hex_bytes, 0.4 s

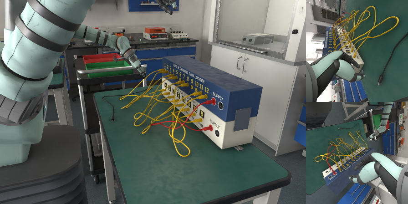R 53 6 693, 56 80 -21, -31 43 85, 9, tips 13 24 104, 13 54 105, 6 37 62. L -62 351 1215, 43 85 29, -48 -5 88, 10, tips 13 -24 105, 12 -56 106, 5 -37 62. Base. Camera 458, 0 39 92, 100 1 0

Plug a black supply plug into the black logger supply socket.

800800800800800800E448008008008008008008008008007BF884AE174E831612E15800800800800800800800800800800800800
